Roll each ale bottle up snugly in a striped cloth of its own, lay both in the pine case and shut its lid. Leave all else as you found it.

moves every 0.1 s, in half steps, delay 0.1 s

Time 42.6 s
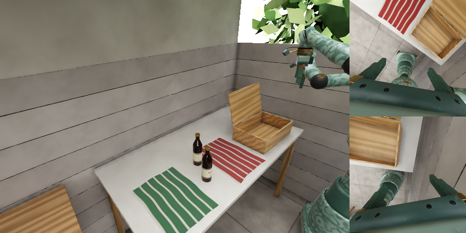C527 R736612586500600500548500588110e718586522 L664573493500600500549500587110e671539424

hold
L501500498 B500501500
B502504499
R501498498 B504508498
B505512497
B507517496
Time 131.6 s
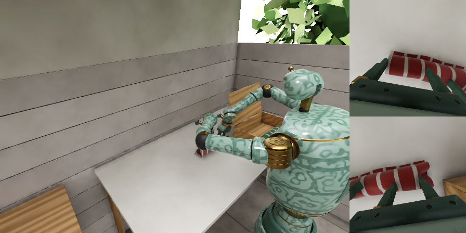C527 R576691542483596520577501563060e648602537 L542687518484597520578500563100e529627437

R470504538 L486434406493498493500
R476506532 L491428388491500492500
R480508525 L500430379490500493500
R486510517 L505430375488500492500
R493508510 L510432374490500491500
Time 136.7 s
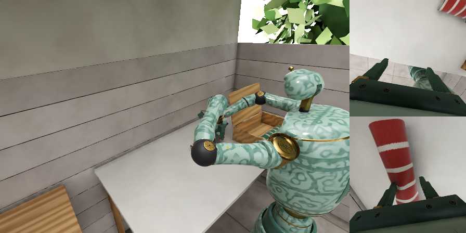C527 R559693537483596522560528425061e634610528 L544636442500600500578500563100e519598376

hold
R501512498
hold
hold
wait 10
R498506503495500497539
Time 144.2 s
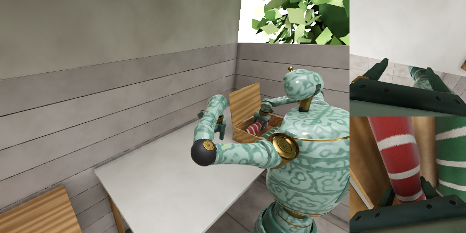C527 R660694572488598516559520422061e729615536 L544636442500600500578500563100e519598376

R509524490
R508520488
R507514490
R504506493
hold
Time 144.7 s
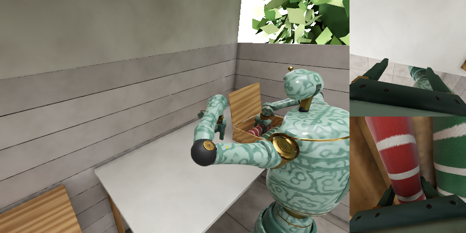C527 R661700570487598516559521422061e729616536 L544636442500600500578500563100e519598376

hold
hold
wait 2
R501496498500500500518 L511500527503502502470
R500500500 L521500558507506504500
R500502500 L534500593512512508500
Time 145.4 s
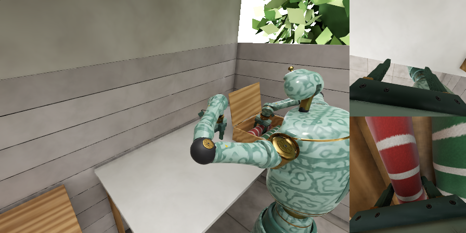C527 R661699570488598517559521422079e729616536 L546636448499600502579500562070e518596381

R501498498 L543502616517518511500
R503478495 L546502628524524511500e499502615
R506456492 L547500631530526513500e503518613
R507440490 L547500633537530513500e510526603
R508432488 L547500633540532512500e510540592
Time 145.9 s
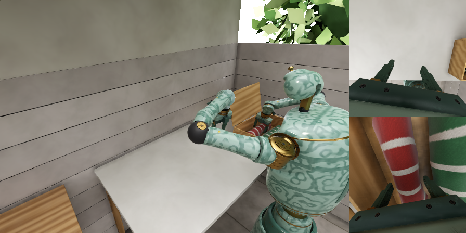C527 R662694569487598517559521422079e731616534 L556637476492598520589498546070e518595405

R510416485501500503500 L547498633544534510500
R510400482500500507500 L548496629549536506500
R511386476499498509500 L546494621553536504500
R511380469499498509500 L544492614554536503500
R513380463500498510500 L542492606554534498500
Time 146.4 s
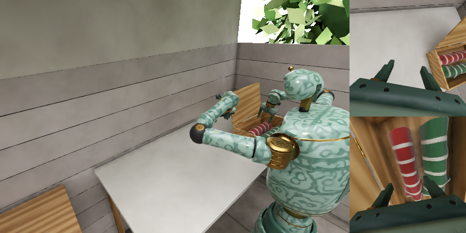C527 R665665564481597517559525423079e742615526 L570636513500579562599491511070e522614428

R515384460499498512500 L541492600553534493500
R517384454499498512500 L542492596554532491500
R518384449498496511500 L539490592555530486500
R520388446498496511500 L539490589553530483500
R521390444499498509500 L537490585552528480500
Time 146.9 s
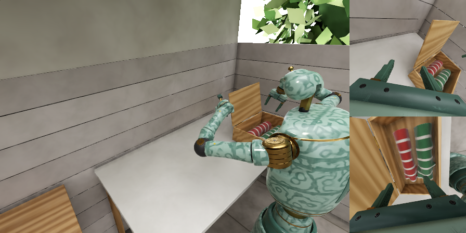C527 R669638553472594517558531424079e746616521 L580634535526546585597483480070e527634432

R520396441499498509500 L537488585549526478500
R520402441498498506500 L533490583543522479500
R517424454498498503500 L523492566529512486500
R510450468499498502500 L511498544
R505474482 L504498522
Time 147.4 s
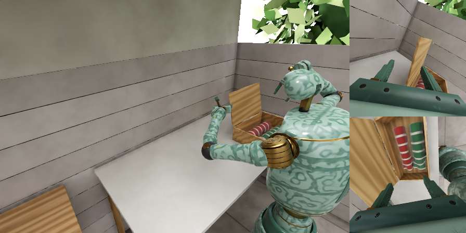C527 R674615540466593517556534425079e746613521 L588631555546512588588478457070e538646441

hold
hold
L500500500
hold
hold
L516498516
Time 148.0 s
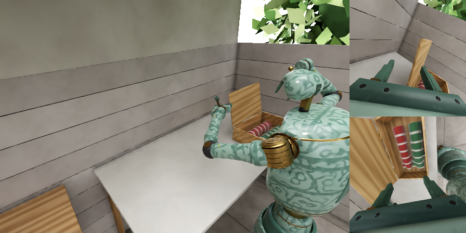C527 R675613539466593517557534425079e746612521 L588632557546511588588478457070e540646443

L530498535
L539498546
L541498547502500501500
L542498545503502502500
L543498536505506503500
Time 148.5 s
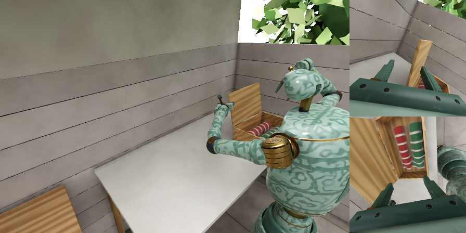C527 R675613539466593517557534425079e746612522 L597631567546511588587479457070e549643453

L543494507514514507500
L539490478523524513500
L536492461526530515500
L534492458525534517500
L536498457525536517500
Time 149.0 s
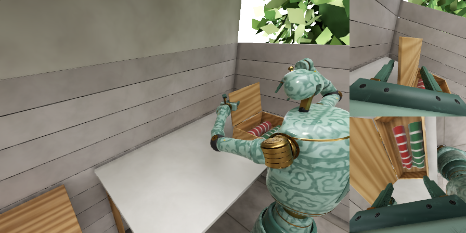C527 R675613539466593517557534425079e745612522 L607630565561502579579495439070e553647454

L535498459524536518500
R501498498 L534502460523530520500
L529502464519524518500
L518502476511514512500
hold
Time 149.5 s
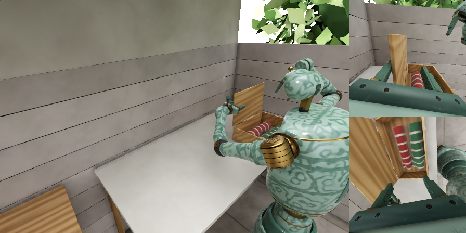C527 R675613539466593517557534425079e745612522 L614630556579500562561518423070e557652453

hold
hold
R489500512500500500460 L513504485510500507460
R482500524 L524508468520500513460
R487500520 L531514458524500518461
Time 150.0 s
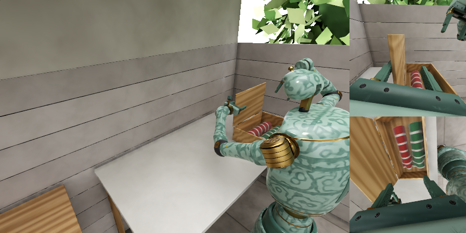C527 R674613540466593517557534425079e745611522 L616630554580500560558524422058e557653453

R496498507 L531518458525500520500
L534522458527500521500
R499498502 L532524459529502522500
R493502517497500498500 L532528459529502522500
R488508533490500493500 L530532462527500521500
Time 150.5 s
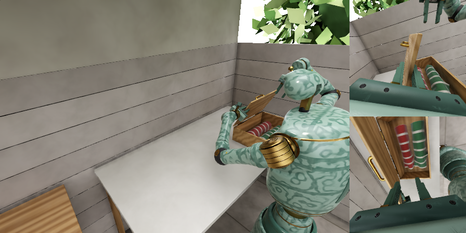C527 R672613542466593516557534425039e744610523 L624635543580500560552551432019e557662446

R481516545485500487500 L527536463527500521500
R478522550478500483500 L526538465529502522500
R479530546470500477500 L525540466527502521500
R481538538465500474500 L523542470526500522500
R486550524462500470500 L520540475525500520500
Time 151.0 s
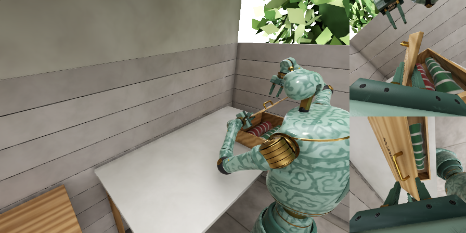C527 R667619554481598496560509421039e732604533 L632646533580500560538577450019e560673436

R493556510464502471500 L516534480520502516500
R498552499474502478500 L509520487512502511500
R500542493483500486500
R501524491492500494500 L501500498
R499508494497500498500
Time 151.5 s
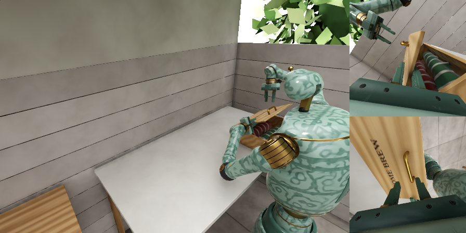C527 R666631556499596473559478422039e725603537 L634652529580500560530587460019e562676433

hold
R500498500
R501500498
R502512494
R502526489502500501500
